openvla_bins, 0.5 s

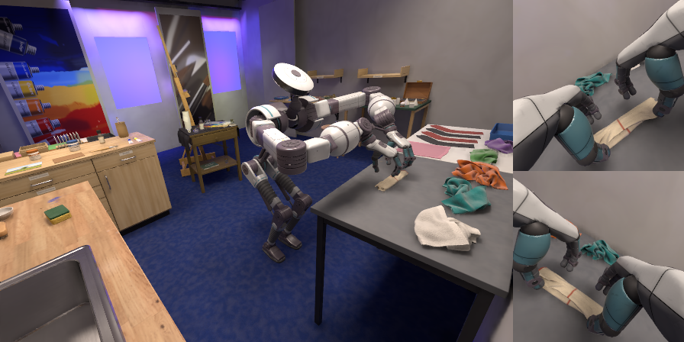R 642 -3 1166, 21 86 46, 73 17 -66, 58, tips 22 19 153, 30 97 155, 6 97 154. L 737 -40 1236, 1 96 29, -51 -25 82, 57, tips 21 -20 153, 30 -97 154, 6 -97 155. Base. Camera 1407, -8 -91 -41

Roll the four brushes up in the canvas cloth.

147 130 116 161 113 154 130 128 128 128 128 128 128 128 128 128 150 128 118 162 113 153 128 128 128 128 128 128 128 128 128 128 128 128 128
